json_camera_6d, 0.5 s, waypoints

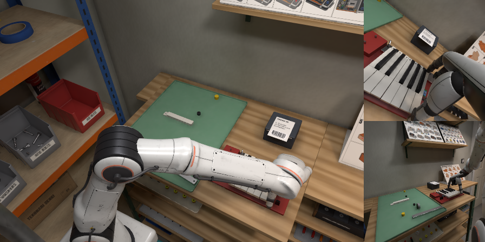R 336 225 962, 10 68 73, 53 -66 53, 95, tips 21 -12 176, 21 144 177, 9 64 89, -15 61 79, -31 60 72. Base. Camera 1801, -9 -69 -71
{"arm": {"position": [0.336, 0.225, 0.962], "rotation": [-0.840, -0.338, 0.424, 0.533, -0.655, 0.535], "gripper": 0.095, "thumb": [0.021, -0.012, 0.176], "index": [0.021, 0.144, 0.177], "middle": [0.009, 0.064, 0.089], "ring": [-0.015, 0.061, 0.079], "little": [-0.031, 0.060, 0.072]}, "base": [0.000, 0.000, 0.000]}

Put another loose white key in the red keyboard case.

{"arm": {"position": [0.336, 0.223, 0.961], "rotation": [-0.840, -0.338, 0.424, 0.533, -0.655, 0.535], "gripper": 0.097, "thumb": [0.021, -0.016, 0.175], "index": [0.021, 0.148, 0.176], "middle": [0.009, 0.064, 0.090], "ring": [-0.015, 0.061, 0.080], "little": [-0.030, 0.059, 0.073]}, "base": [0.000, 0.000, 0.000]}
